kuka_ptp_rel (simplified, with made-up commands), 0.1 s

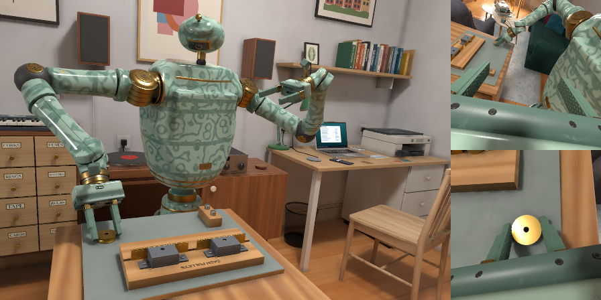R joints 62 98 -92 120 -164 30 62, 417 -476 29, 65 -3 -76, -4 -100 0, 44. L joints 59 36 -20 118 -89 99 -54, 377 91 359, -24 -91 -33, -97 21 10, 110. Torso joints 296. Camera 1118 -726 403, -74 63 -21, 63 77 8

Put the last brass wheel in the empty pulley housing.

R: PTP_REL {A1 -0.21, A2 1.71, A3 2.29, A4 1.78, A5 3.84, A6 0.99, A7 -3.68}
R: GRIP(33.7)
L: PTP_REL {A1 -0.09, A2 0.08, A3 0.13, A4 0.10, A5 0.08, A6 0.01, A7 -0.01}
